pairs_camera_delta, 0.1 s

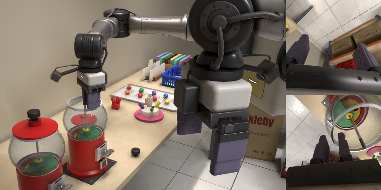R -157 22 948, -4 92 38, -53 -34 78, 22. L 88 68 436, -4 93 38, 30 37 -88, 94. Base. Camera 649, 4 -93 -38

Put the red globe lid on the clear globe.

R: position x=-3 y=-31 z=+1 rotation rx=+0.1 ry=-2.6 rz=-1.1 | L: position x=+0 y=+0 z=+0 | base forward=+0 left=+0 turn_left=+0.0
